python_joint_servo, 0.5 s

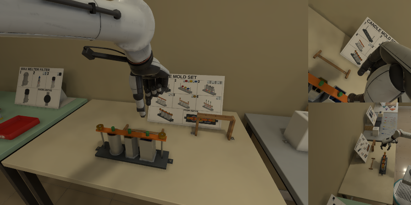R joints 7 -20 115 5 58 -49, 518 20 256, 5 1 -100, 95 31 5, 33, tips 21 29 176, 21 104 178, 9 62 105, -14 57 94, -31 55 85. Torso joints 371. Base. Camera 146 -242 495, 77 47 -44, 51 -86 -2
arm.servo_j([0.130, -0.348, 2.005, 0.084, 1.018, -0.859])
arm.gripper.move(0.033)
arm.move_thumb(0.021, 0.029, 0.176)
arm.move_index(0.021, 0.104, 0.178)
arm.move_middle(0.009, 0.062, 0.105)
arm.move_ring(-0.014, 0.057, 0.094)
arm.move_little(-0.031, 0.055, 0.085)
torso.move(0.371)
base.move(0.000, 0.000, 0.000)

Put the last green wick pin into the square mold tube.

finish()
